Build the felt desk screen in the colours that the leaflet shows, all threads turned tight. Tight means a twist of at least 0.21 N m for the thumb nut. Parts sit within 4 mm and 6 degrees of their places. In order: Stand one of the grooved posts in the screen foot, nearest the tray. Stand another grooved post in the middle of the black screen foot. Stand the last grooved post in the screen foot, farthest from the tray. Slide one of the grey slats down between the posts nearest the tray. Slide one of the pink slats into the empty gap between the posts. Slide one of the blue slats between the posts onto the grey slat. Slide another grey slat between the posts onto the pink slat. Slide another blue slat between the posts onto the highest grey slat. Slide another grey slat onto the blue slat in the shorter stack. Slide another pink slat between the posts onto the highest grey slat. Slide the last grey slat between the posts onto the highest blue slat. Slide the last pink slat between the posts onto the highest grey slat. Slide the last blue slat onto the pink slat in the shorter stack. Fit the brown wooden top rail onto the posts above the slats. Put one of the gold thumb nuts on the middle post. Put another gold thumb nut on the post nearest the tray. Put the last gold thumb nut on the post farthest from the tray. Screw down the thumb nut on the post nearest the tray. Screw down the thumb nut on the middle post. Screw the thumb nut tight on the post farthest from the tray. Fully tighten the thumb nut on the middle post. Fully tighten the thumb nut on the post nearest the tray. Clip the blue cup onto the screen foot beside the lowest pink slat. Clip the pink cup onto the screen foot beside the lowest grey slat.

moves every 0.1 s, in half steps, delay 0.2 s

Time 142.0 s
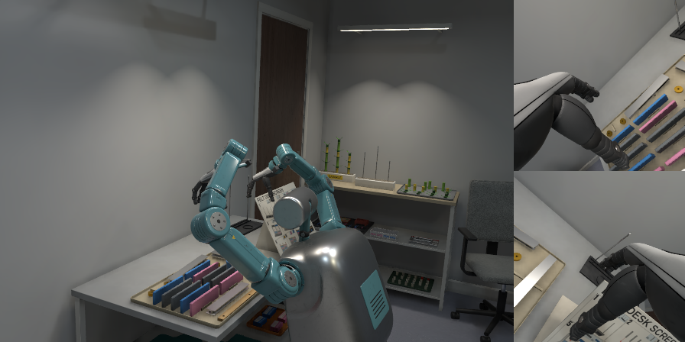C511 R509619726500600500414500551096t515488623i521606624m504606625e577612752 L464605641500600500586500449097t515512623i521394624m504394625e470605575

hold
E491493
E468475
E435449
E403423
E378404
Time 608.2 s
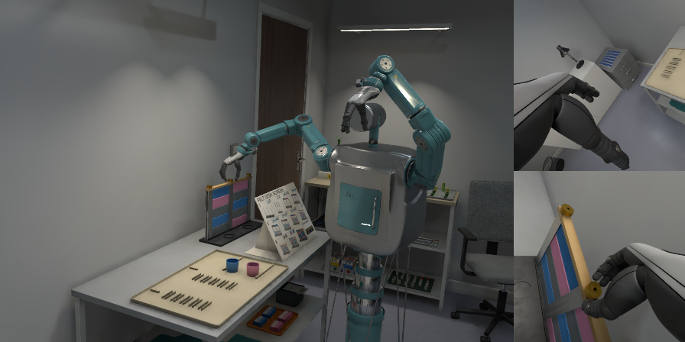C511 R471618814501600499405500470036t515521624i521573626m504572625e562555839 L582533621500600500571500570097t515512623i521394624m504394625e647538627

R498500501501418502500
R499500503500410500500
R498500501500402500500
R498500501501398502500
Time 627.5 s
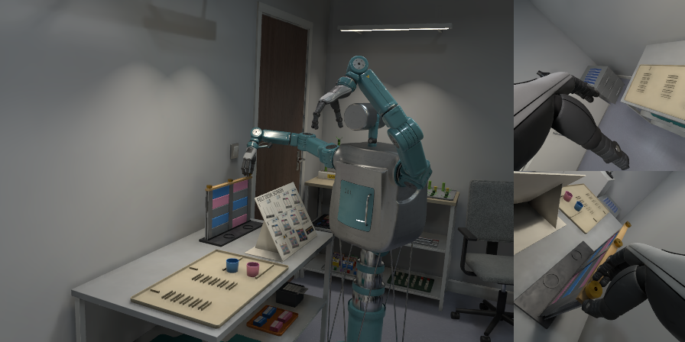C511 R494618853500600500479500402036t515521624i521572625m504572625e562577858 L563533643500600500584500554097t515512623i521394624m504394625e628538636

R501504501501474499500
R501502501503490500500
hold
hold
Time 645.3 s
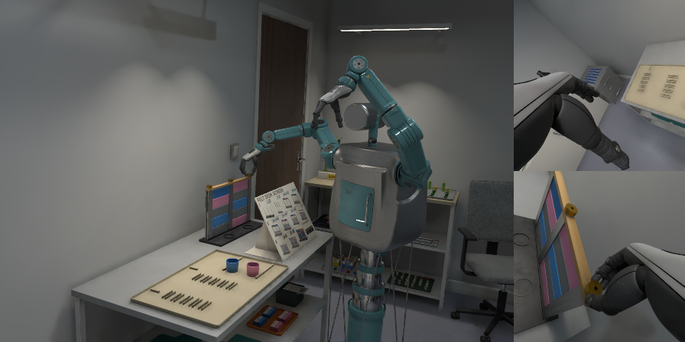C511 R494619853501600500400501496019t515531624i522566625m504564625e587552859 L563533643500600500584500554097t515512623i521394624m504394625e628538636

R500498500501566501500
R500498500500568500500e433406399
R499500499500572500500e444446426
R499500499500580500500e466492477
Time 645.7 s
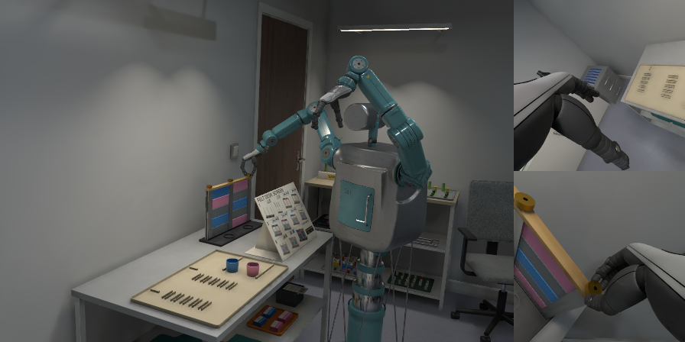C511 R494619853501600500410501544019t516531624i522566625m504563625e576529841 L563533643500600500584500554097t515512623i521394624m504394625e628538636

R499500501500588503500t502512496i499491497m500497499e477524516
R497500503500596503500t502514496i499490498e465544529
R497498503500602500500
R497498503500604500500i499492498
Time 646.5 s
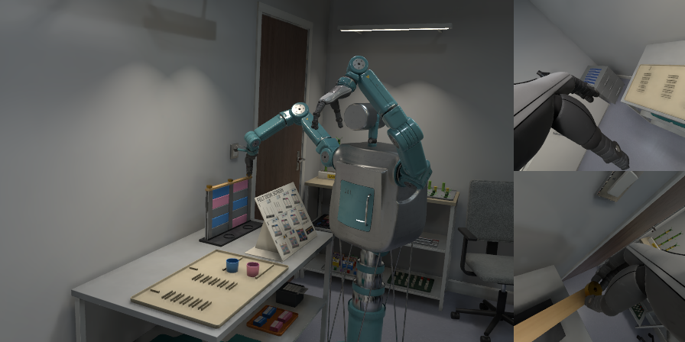C511 R493619853500600500520500598019t515529624i521565625m504563625e553538836 L563533643500600500584500554097t515512623i521394624m504394625e628538636

R498498504500610500500
R498498504500610500500
R500498506500610500500
R500498506500612500500
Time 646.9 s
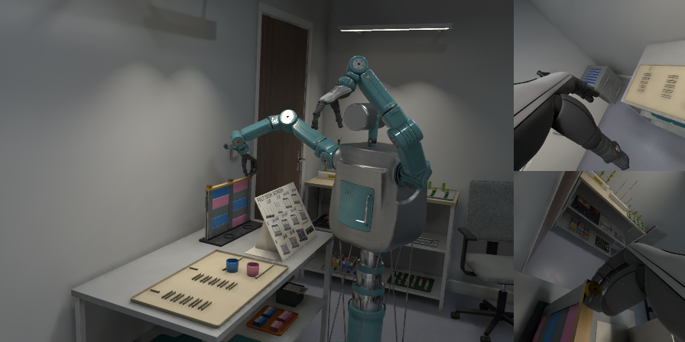C511 R493619853500600500584500554019t514530624i521565625m504563625e540549830 L563533643500600500584500554097t515512623i521394624m504394625e628538636

R501498504500604500500
R501498504501566501500
hold
hold
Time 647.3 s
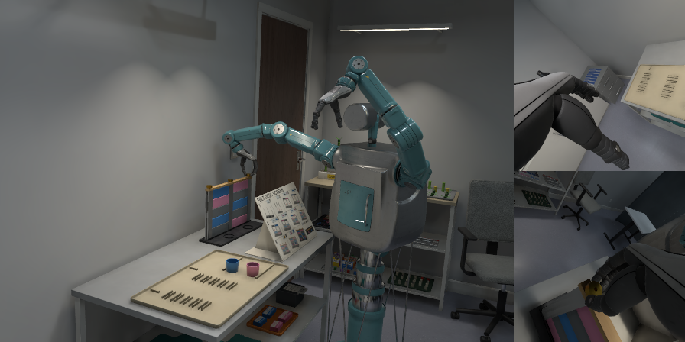C511 R493619853500600501599500488019t514530624i521565625m504563625e533562829 L563533643500600500584500554097t515512623i521394624m504394625e628538636

R501498504499500501500
hold
hold
Rt504512497i500493498m500498499
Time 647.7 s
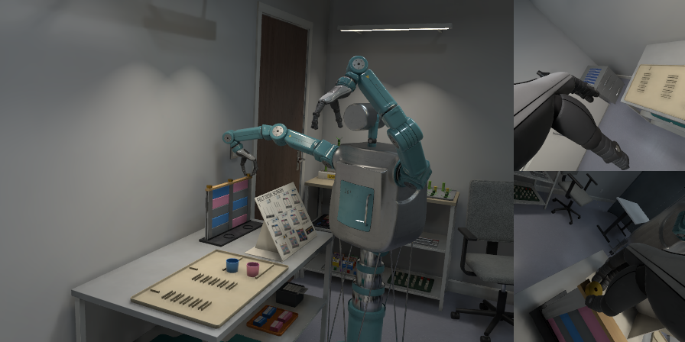C511 R493619853500600500599500487019t514530624i521565625m504563625e532563829 L563533643500600500584500554097t515512623i521394624m504394625e628538636

R501498504501498501500t501504499i500498499m500499500
R501498504501494501500t500499500i500501500m500501500
R500498503500490500500t500499500i500502500m500502500
R500498503499478501500t500499500i500502500m500502500
R499498501499460501500t501499500i500503500m500503500e512464495
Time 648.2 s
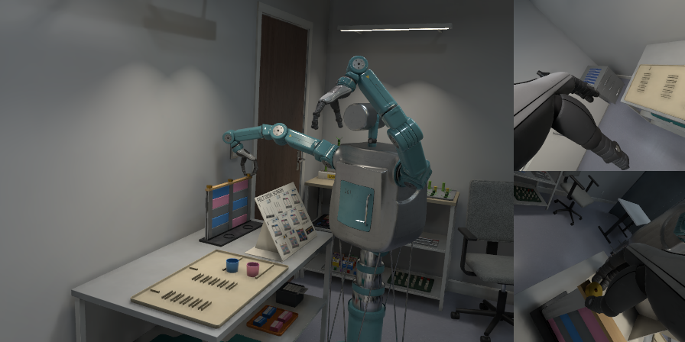C511 R493619853500600500600500492023t513527624i521566625m504565625e533562829 L563533643500600500584500554097t515512623i521394624m504394625e628538636

R499498499499430501500t501495500i500506500m500506500
R499498499500404500500t501494500i500504500m500507500
R499498499500390500500t501495500i500503500m500505500
R500500500500388500500t501498500
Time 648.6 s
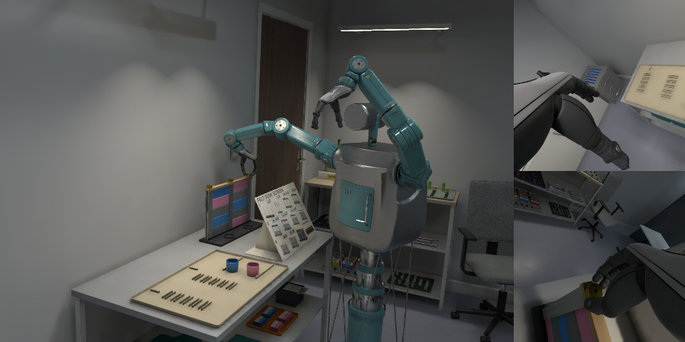C511 R493618853500600500588500547034t514522624i521571625m504571625e537552829 L563533643500600500584500554097t515512623i521394624m504394625e628538636

R501500499499388501500e564438520
R501500499499388501500
R503500497500388500500
R503502497500388500500
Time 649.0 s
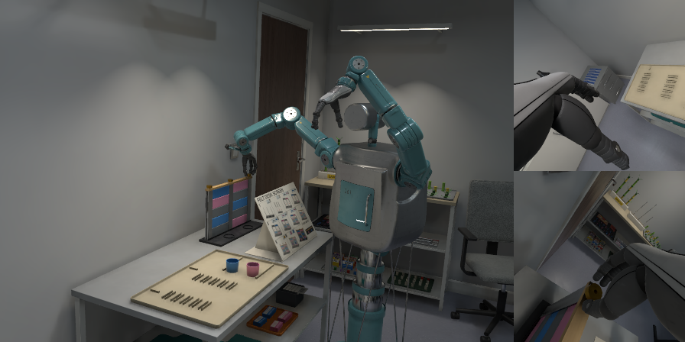C511 R493618853500600499524501597036t515521624i521572625m504572625e550539833 L563533643500600500584500554097t515512623i521394624m504394625e628538636

R501500499500390500500e582474534
R501500499500390500500
R501500499499388501500
R501500499499390501500e577510541
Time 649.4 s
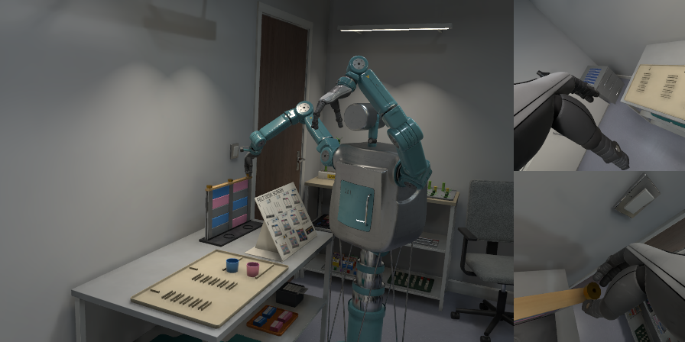C511 R494618853500600500455500589036t515521624i521572625m504572625e568534841 L563533643500600500584500554097t515512623i521394624m504394625e628538636

R500500500500404500500
R500500500500418500500
R499500501500426500500
R499498501500430500500
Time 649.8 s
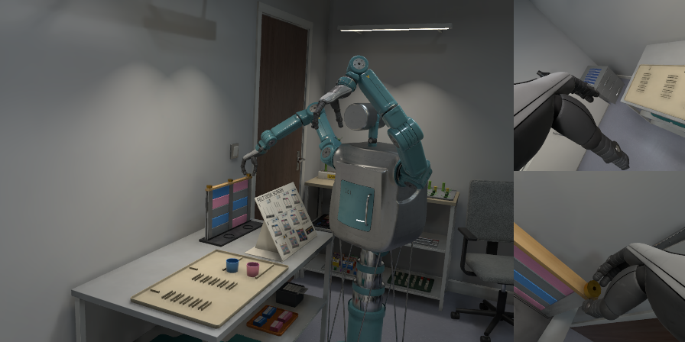C511 R494619853501600500405501531036t515521624i521572625m504572625e581537849 L563533643500600500584500554097t515512623i521394624m504394625e628538636

R500500503500432500500
R501500501500434500500
R500500500500432500500
R499500499501426501500
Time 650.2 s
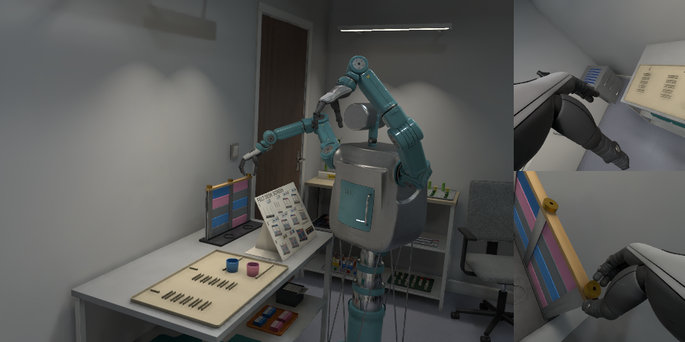C511 R494618853501600499401501489036t515521624i521572625m504572625e587554860 L563533643500600500584500554097t515512623i521394624m504394625e628538636

R500500500501418501500
R500500500503414500500
R499500501501408499500
R499500501500402500500
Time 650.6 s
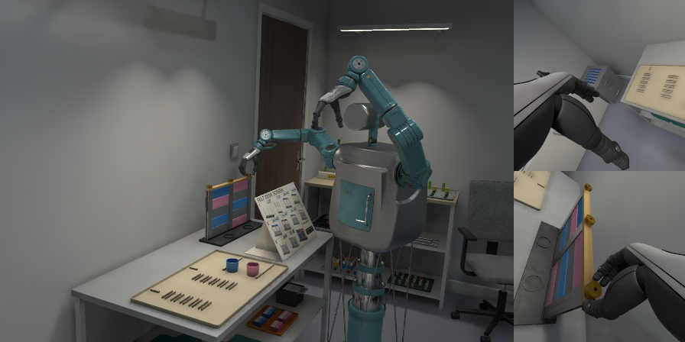C511 R494618853500600500423500437036t515521624i521572625m504572625e581570863 L563533643500600500584500554097t515512623i521394624m504394625e628538636

R499500501500402500500
R500500503503408500500
R501504501503434500500
R501506501501462499500
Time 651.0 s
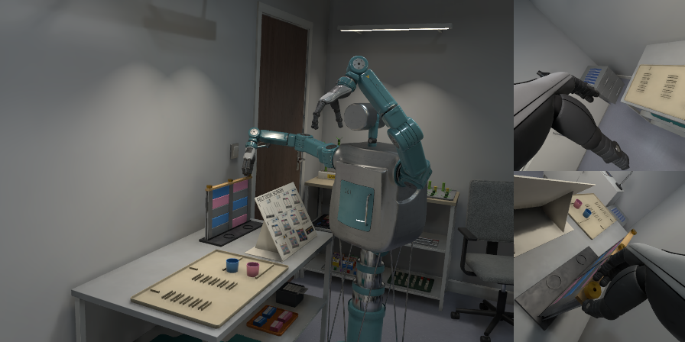C511 R494618853499600500482500402036t515521624i521572625m504572625e561577858 L563533643500600500584500554097t515512623i521394624m504394625e628538636

R501504501501484499500
hold
R501500501501500499500
hold
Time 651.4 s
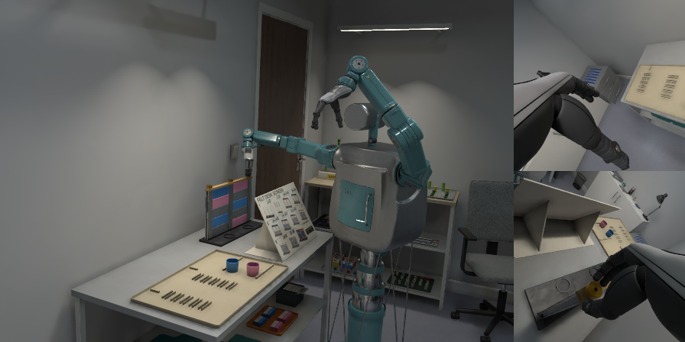C511 R494619853500600500499500400036t515521624i521572625m504572625e555578855 L563533643500600500584500554097t515512623i521394624m504394625e628538636

hold
Rt500503500i500498500m500497500
R500500500500502500500t500505500i500496500m500495500
Rt500505500
R500500500500504500500t500505500i500496500m500495500
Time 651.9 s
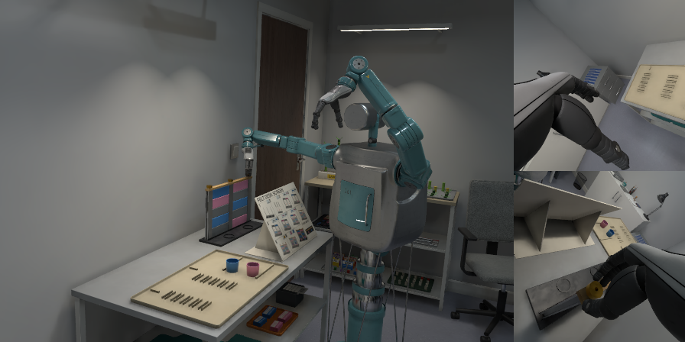C511 R494619853500600500499500400032t515523624i521570625m504570625e555578855 L563533643500600500584500554097t515512623i521394624m504394625e628538636

R500500500500506500500t500504500i500496500m500495500
R500500500500512500500t500504500m500495500
R500500500500522500500t500504500i500501500m500498500
R501500501500536500500t500501500i500499500
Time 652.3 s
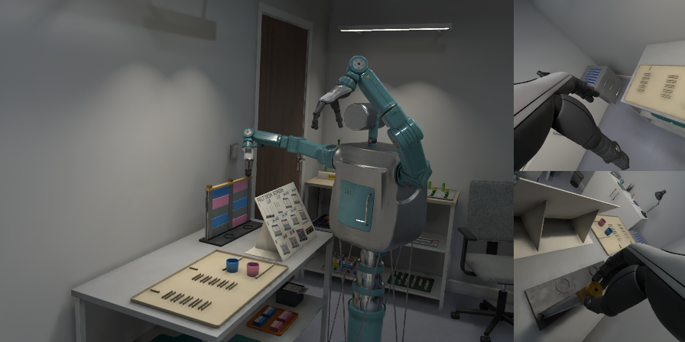C511 R494619853500600500491500400022t515528624i521567625m504565626e557578856 L563533643500600500584500554097t515512623i521394624m504394625e628538636

R501500501501566499500t501507498i500495499m501498499
R501500499501596499500t502513496i500490498m501495498
R501500499500606500500t502515495i500489497m501494497
R501500499500604503500m500493498
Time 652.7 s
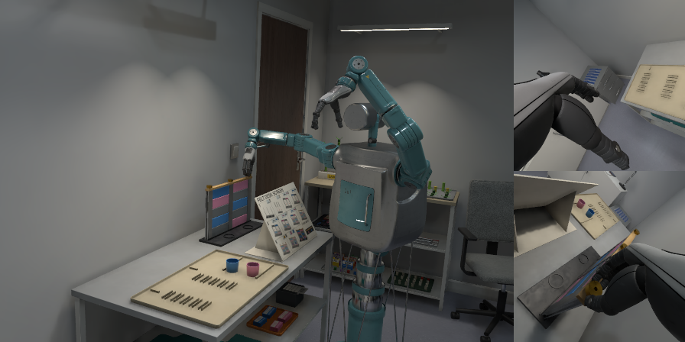C511 R494619853501600501450502413021t514530624i521566625m504565625e571573861 L563533643500600500584500554097t515512623i521394624m504394625e628538636

R501500499500594503500t503514496
R501500499499584501500i499490497
R500500500500578500500
R500500500500574500500e505404463
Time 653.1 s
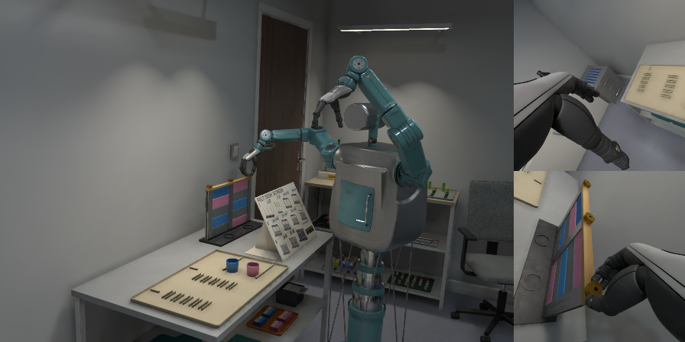C511 R494619853501600500406501465020t515530624i522566625m504564625e586562862 L563533643500600500584500554097t515512623i521394624m504394625e628538636

R500500500500568500500
R500500500500564500500
R500500500501566501500
R501500499501568501500e455430438
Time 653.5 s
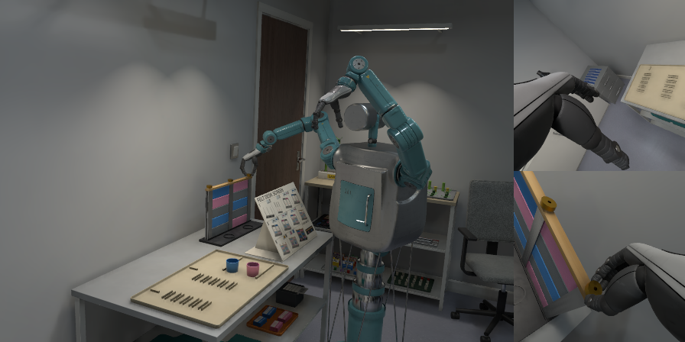C511 R494619853501600500401501516019t516530624i521566625m504563625e584542853 L563533643500600500584500554097t515512623i521394624m504394625e628538636

R500500497500580500500e464482476
R499500501500598500500
R499500501500608500500
R497500500501610501500
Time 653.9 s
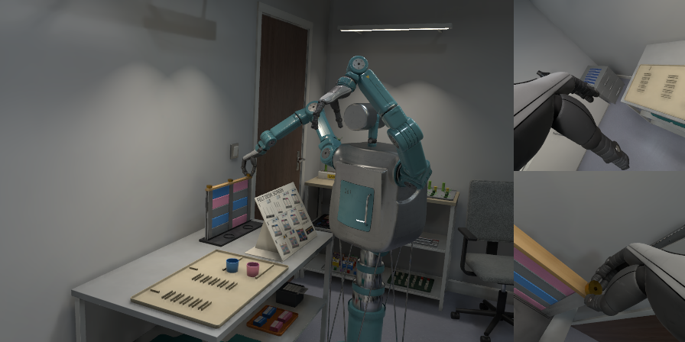C511 R494619853501600499434501575019t516530624i521565625m504563625e575534844 L563533643500600500584500554097t515512623i521394624m504394625e628538636

R496500501501606501500
R497500503500602500500
R497500503500602500500
R497500503500604500500
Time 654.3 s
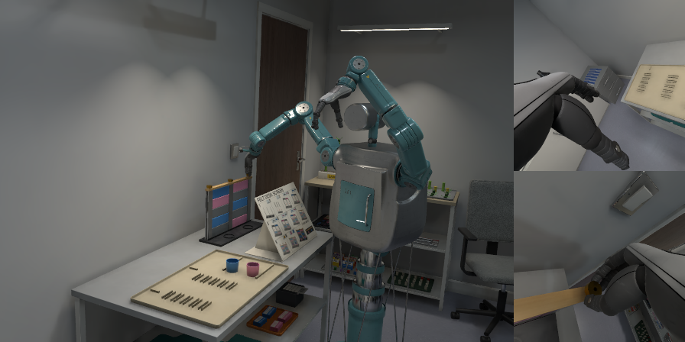C511 R493619853500600500504500600019t515529624i521565625m504562625e559536838 L563533643500600500584500554097t515512623i521394624m504394625e628538636

R498498504500606500500e432538470
R498498504500608500500e432540464
R498500504500610500500
R498500504501612501500
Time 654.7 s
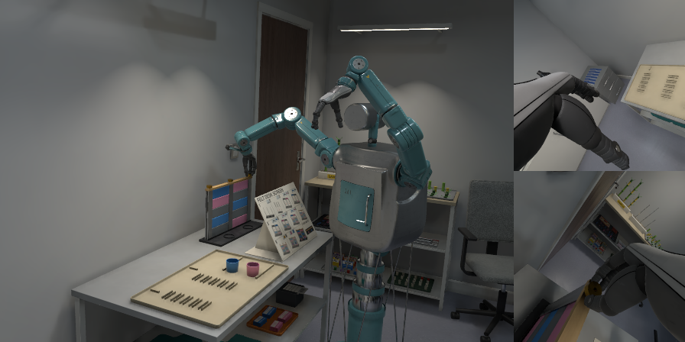C511 R493619853500600500566500575019t515529624i521565625m504562625e544544831 L563533643500600500584500554097t515512623i521394624m504394625e628538636

R500498506501612501500
R501498504499612501500
R501498504499584501500
R501498504499540501500
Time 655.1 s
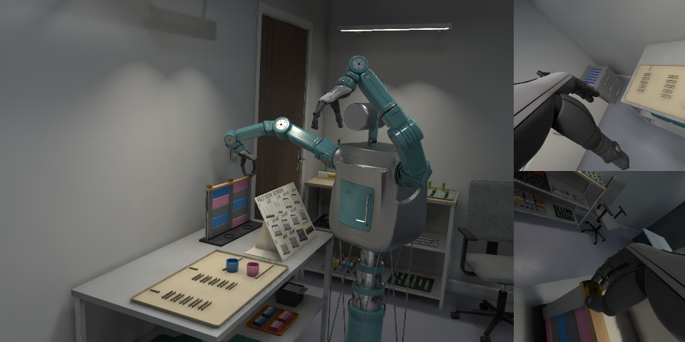C511 R493619853500600500600500503019t515529624i521565625m504563625e534559829 L563533643500600500584500554097t515512623i521394624m504394625e628538636

hold
hold
Ri499492498m500496498
Rt502507498i500496499m500498499
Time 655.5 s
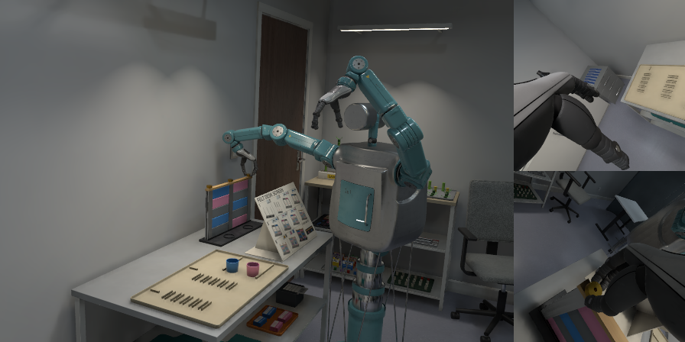C511 R493619853500600500599500485020t514529624i521565625m504563625e532563829 L563533643500600500584500554097t515512623i521394624m504394625e628538636

R501498504501498501500t500499500i501500500m500501500
R501498504501494501500i500501500
R500496503500488500500t500499500i500502500m500502500
R499496501499478501500t500499500i500503500m500502500
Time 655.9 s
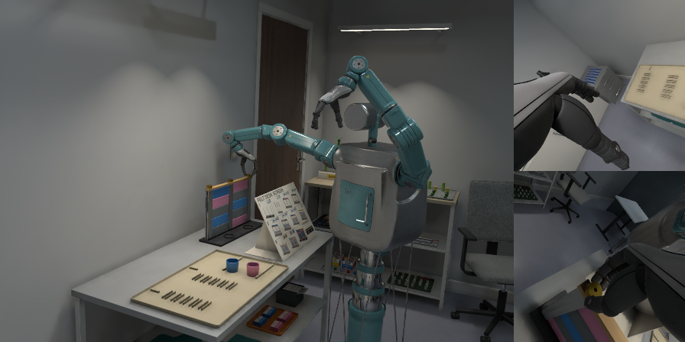C511 R494619853500600501599500488023t514527624i521565625m504564625e533562829 L563533643500600500584500554097t515512623i521394624m504394625e628538636

R499498501499462501500t500497500i500504500m500504500
R500498500500430500500t501494500i500506500m500507500e524444497
R500500500500400500500t501495500i500504500
R500498497500386500500
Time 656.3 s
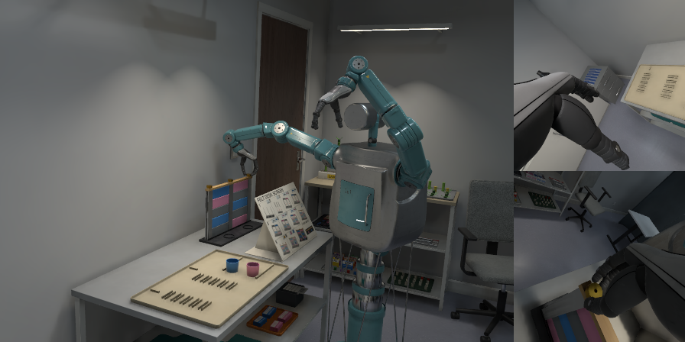C511 R493619853500600500598500517030t514524624i521569625m504568625e535556829 L563533643500600500584500554097t515512623i521394624m504394625e628538636

R500498497500384500500
R501500499500384500500e565438522
R501502499500384500500
R501500499500384500500
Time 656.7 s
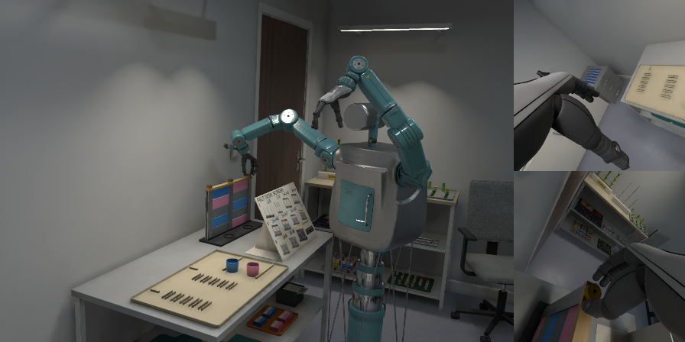C511 R493618853500600500542500591036t515521624i521572625m504572625e547541833 L563533643500600500584500554097t515512623i521394624m504394625e628538636

R501500499500384500500e585466534
R501500499499384499500
R503500497499384499500e589488538
R501500499499388501500
